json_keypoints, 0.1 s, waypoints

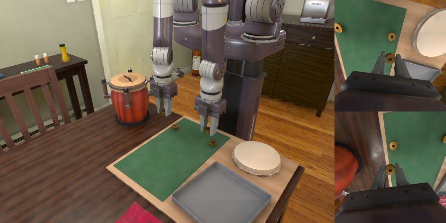R 368 5 115, 0 0 -100, -20 98 0, 28. L 335 203 110, -1 0 -100, -12 99 0, 28. Base. Camera 893 633 597, -56 -65 -51, -75 66 -3
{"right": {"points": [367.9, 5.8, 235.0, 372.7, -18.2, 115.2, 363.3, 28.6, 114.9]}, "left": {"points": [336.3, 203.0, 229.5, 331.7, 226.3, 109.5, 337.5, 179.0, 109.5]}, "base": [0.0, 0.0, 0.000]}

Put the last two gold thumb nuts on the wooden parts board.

{"right": {"points": [363.9, 19.5, 167.8, 365.9, 9.4, 47.8, 363.4, 29.3, 47.7]}, "left": {"points": [337.0, 203.0, 166.2, 335.3, 212.8, 46.2, 337.4, 192.9, 46.3]}, "base": [-0.3, -0.3, 0.000]}
